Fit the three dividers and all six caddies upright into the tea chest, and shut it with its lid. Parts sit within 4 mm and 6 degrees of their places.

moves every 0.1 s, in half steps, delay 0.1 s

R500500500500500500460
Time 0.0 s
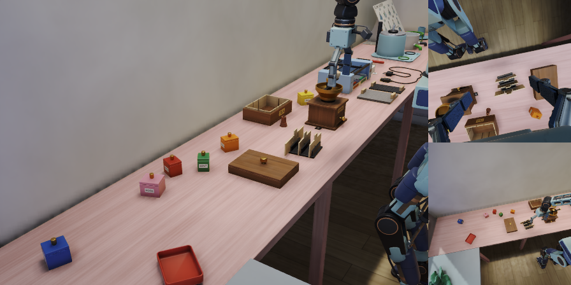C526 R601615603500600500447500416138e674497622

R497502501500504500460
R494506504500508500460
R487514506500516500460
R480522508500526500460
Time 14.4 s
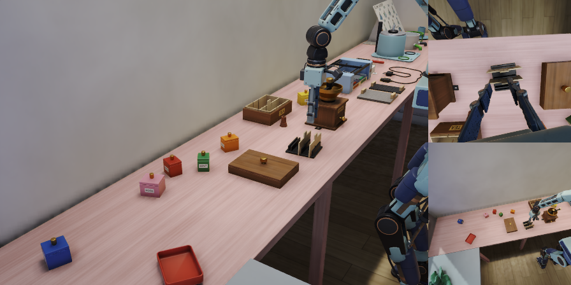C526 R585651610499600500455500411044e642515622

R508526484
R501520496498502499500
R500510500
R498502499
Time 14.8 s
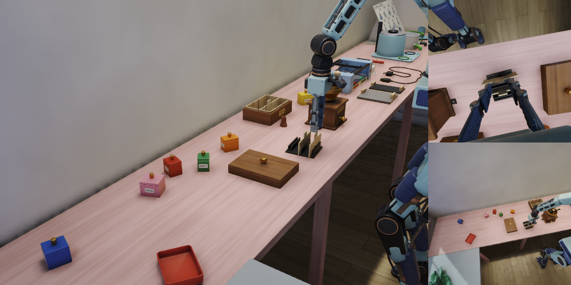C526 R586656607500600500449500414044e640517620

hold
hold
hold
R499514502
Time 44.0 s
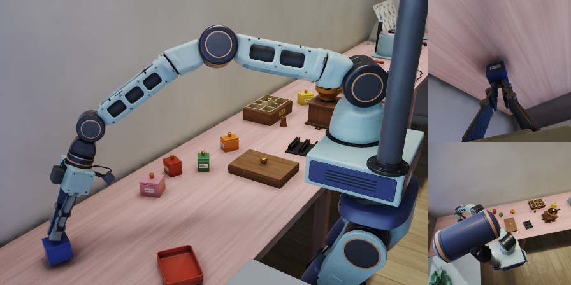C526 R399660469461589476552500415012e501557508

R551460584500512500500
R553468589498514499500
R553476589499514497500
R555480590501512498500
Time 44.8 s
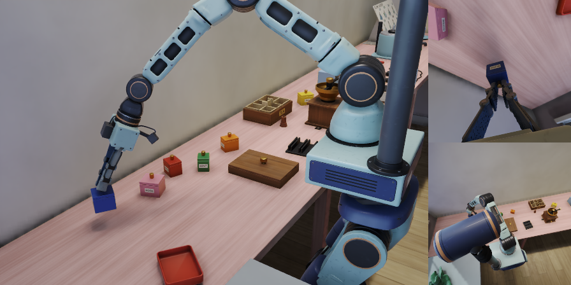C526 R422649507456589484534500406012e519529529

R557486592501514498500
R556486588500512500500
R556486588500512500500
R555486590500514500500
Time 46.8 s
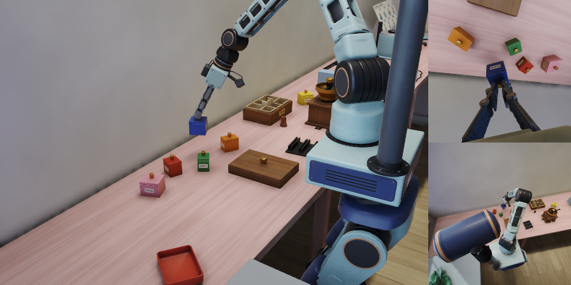C526 R485638607455589508483500402012e573518566

R559494591502514501500
R556496588502514501500
R558496588501514498500
R559496591501514498500
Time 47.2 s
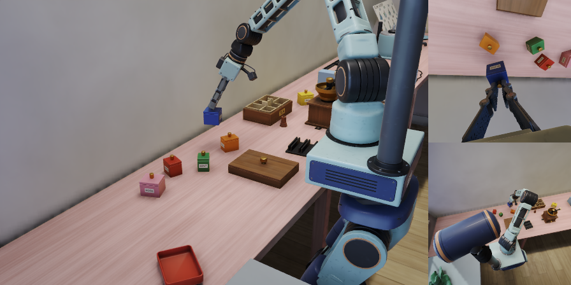C526 R498637626456589512473500404012e581522571

R557496590502514501500
R557496590502514501500
R560496589500514500500
R558498588500514500500
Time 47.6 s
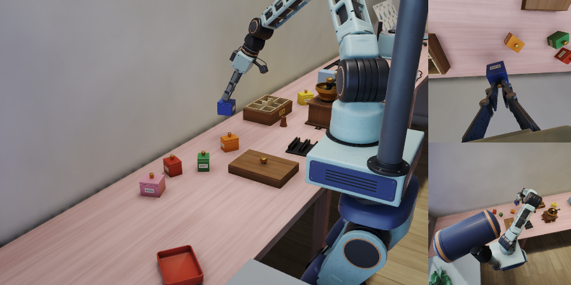C526 R510636646457589517463500407012e586527576

R561498592502514501500
R558500588502514501500
R559500591501514498500
R559500591501514498500
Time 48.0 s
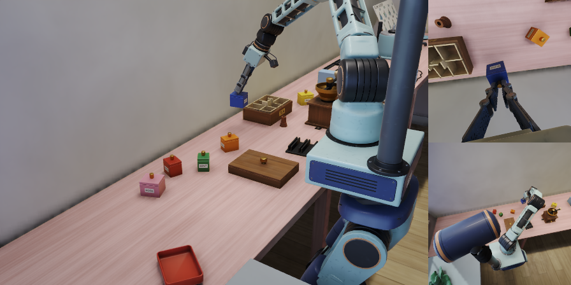C526 R523636666459589521454500411012e589535581

R557502590502514501500
R557506590502514501500
R553512584502514501500
R544516573503512499500
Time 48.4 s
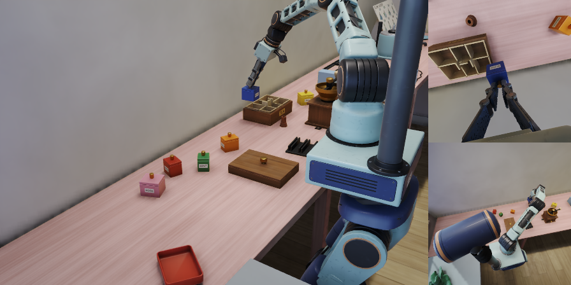C526 R536638685461589525445499416012e589549588

R530522547503508499500
R510524519
R499516502
R498510499
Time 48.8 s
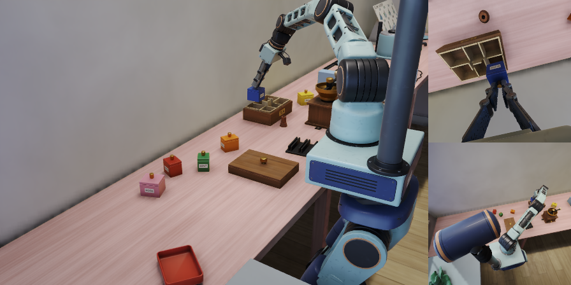C526 R540642691463589527442500418012e589556591

hold
hold
hold
R502508501499502502500
R504518501
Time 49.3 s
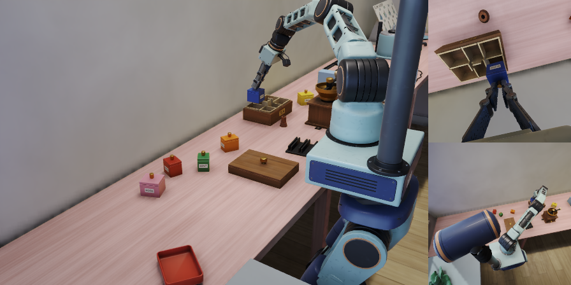C526 R540643691463589527442500419012e589556591

R502526501
R500526500
R498530499
R500532500
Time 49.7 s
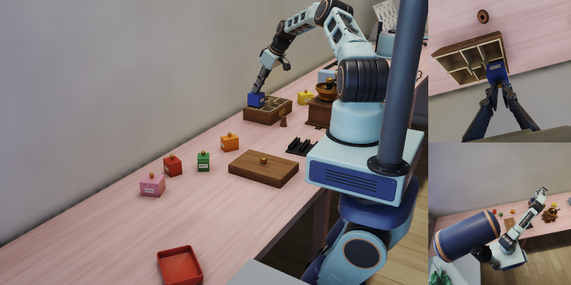C526 R540649691462589527441500419012e589560592

R500536500
R500538500
R500540500
R500538500
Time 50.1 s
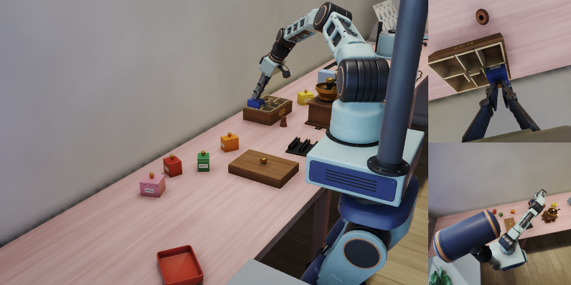C526 R540657691462589527441500419012e589565593

R500530500
R499518502
R500508500
hold
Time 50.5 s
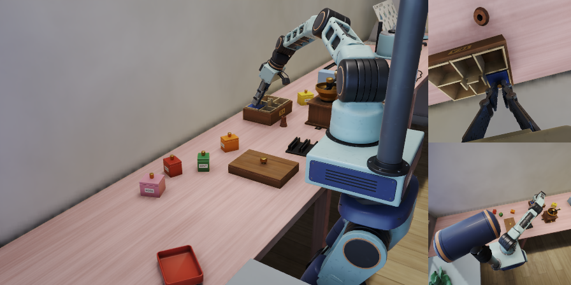C526 R540662692462589527441500419012e588567594

R501502498500500500500
hold
hold
R500502500500500500510
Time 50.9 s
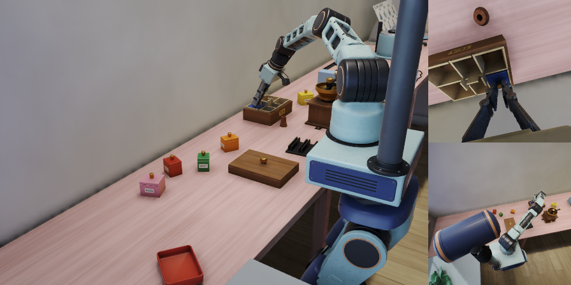C526 R540662691462588528441500419012e588567594

hold
hold
hold
hold
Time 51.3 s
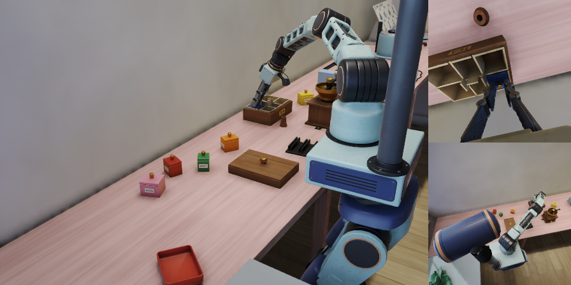C526 R540662691462589528441500419022e588567594

hold
hold
hold
R500482500e511494500
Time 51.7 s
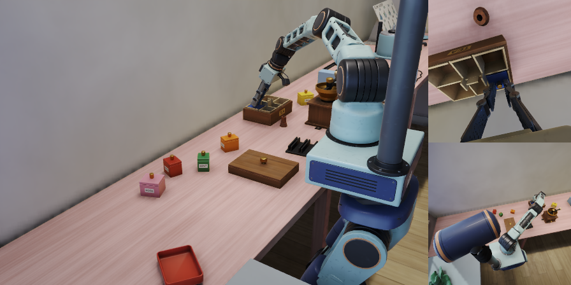C526 R540662691462588528441500419022e588567594

R498464495e510474495
R481452470498504499500
R459452443497506497508
R444462423497506497500
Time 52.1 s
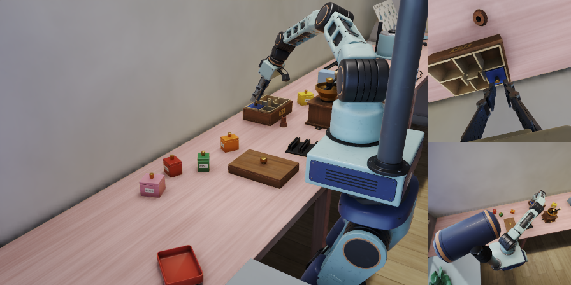C526 R537655687463589528440500420022e589555591

R440476413497508497500
R439488408496510494500
R435494407496508494500
R435498409495508496500
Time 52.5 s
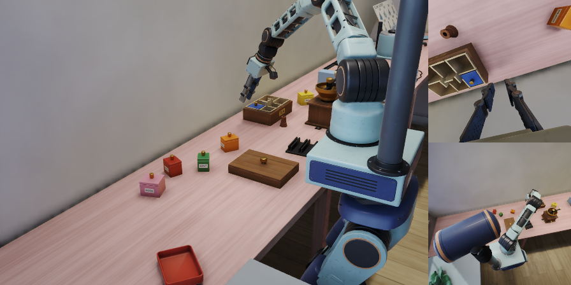C526 R524650668468590528435501424030e580537582

R435498407495508496500
R435498407495508496500
R435500409495508496500
R435500409495508496500
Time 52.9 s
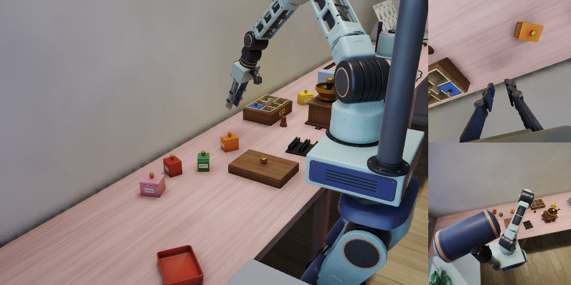C526 R510649648472592528430500428030e566527572

R433500406495508496500
R437500408495510496500
R438500410495510496500
R435498407495508496500
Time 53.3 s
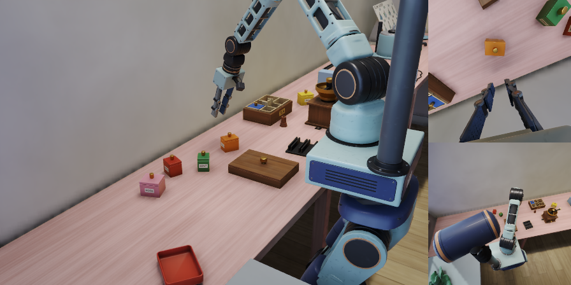C526 R496650628476593526425500433030e551522560

R436498405495508496500
R439500408495508496500
R439502408495508496500
R435502407495510496500
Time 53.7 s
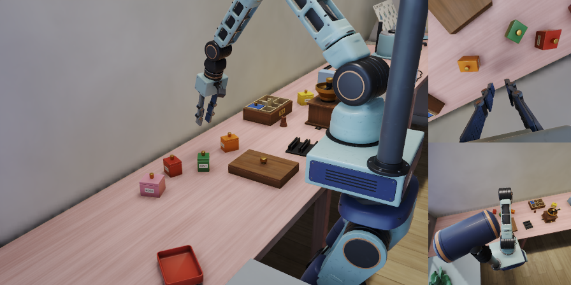C526 R482649607480595524421500438030e538519546

R436502410495510496500
R435506407495508496500
R440510411495508496500
R441516415497508497500
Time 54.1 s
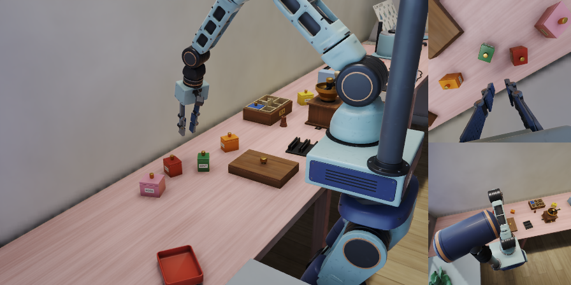C526 R468650587485596522417500444030e528521533

R448522426496506499500
R466526452496504499500
R486526480
R494520492
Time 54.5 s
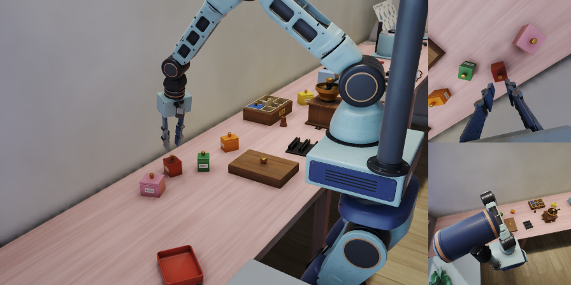C526 R459655574487597521415500448030e521526527

R499510497
hold
hold
hold
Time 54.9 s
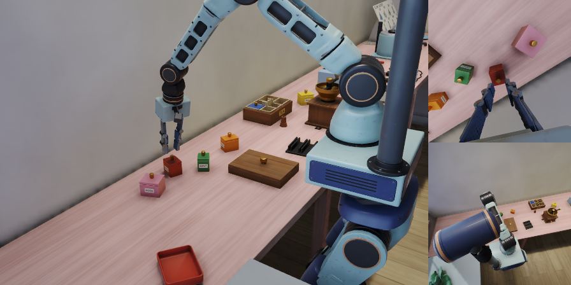C526 R458657573487597520415500448030e521527527

R501514504
R501528509
R499536508
R499532504500500500470
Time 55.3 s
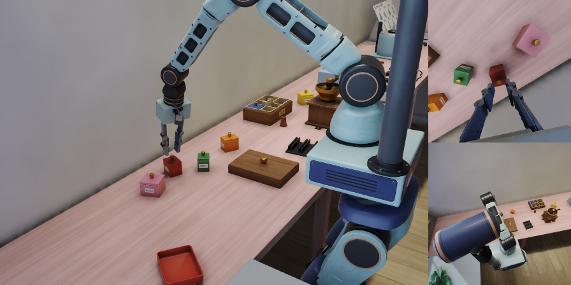C526 R459661575487597520415500448030e519530529

R500522500
R500512500
hold
hold
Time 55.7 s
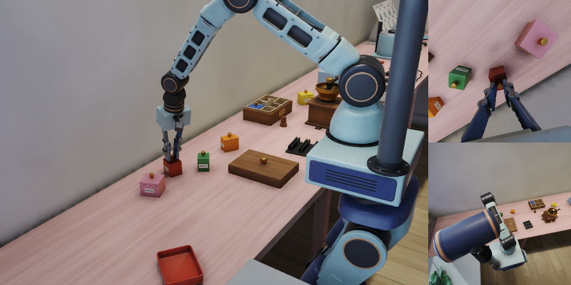C526 R458665575487597520415500448013e517532529

hold
hold
R501484503500502500500
R506464508500504500500
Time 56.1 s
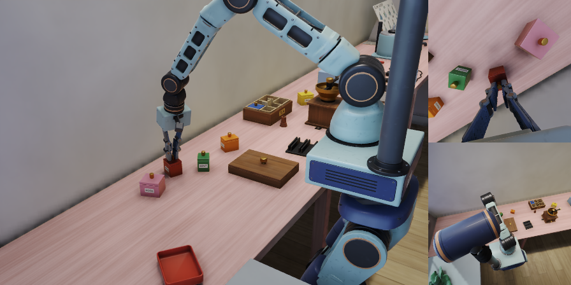C526 R459665575487597520415500448012e518531529

R523448531500510500500
R541446559500516500500
R553454578500522500500
R559466585500524500500
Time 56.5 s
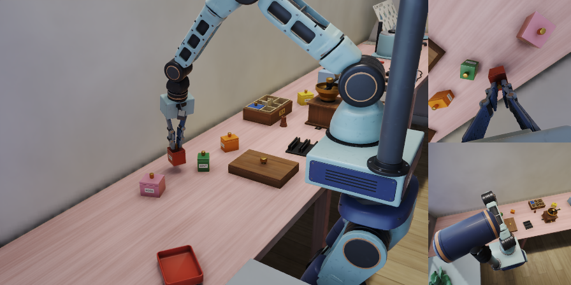C526 R465654584489597522410500456012e524525532

R562474588500526500500
R564480590500526500500
R564482588500526500500e526498541
R567484587500526500500e526500541
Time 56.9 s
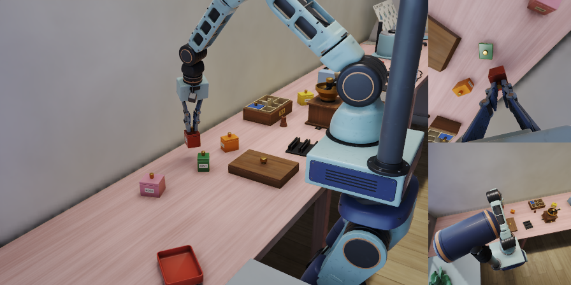C526 R478649603493597523404499474012e530523540

R571482587502526501500e525500538
R574484585503526499500
R572484583501526498500
R575486582500528500500
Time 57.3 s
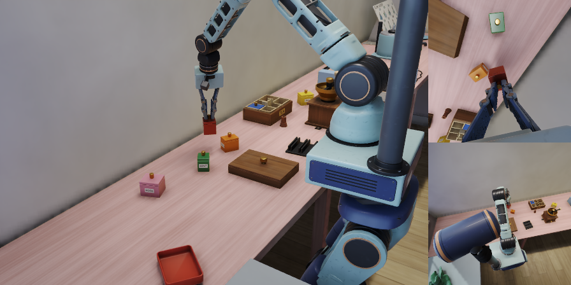C526 R494645622498597524400500493012e535524549

R576486580500526500500
R576486580502526501500
R574486579502526501500
R576486580500526500500
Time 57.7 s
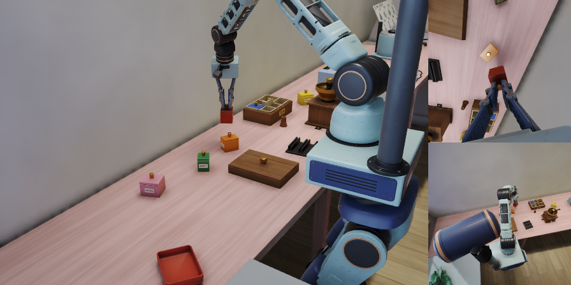C526 R510642639503597524401499514012e540526557

R576488580500526500500
R575488582502526501500
R575488582503526499500
R576490584501526498500
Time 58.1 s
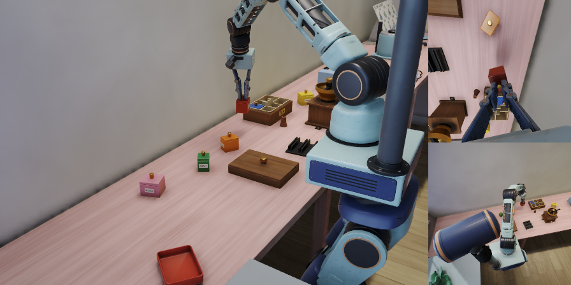C526 R527639657507597523406499533012e545533567

R577494582500526500500
R575498582502526501500
R572504578502524501500
R565512569502522501500
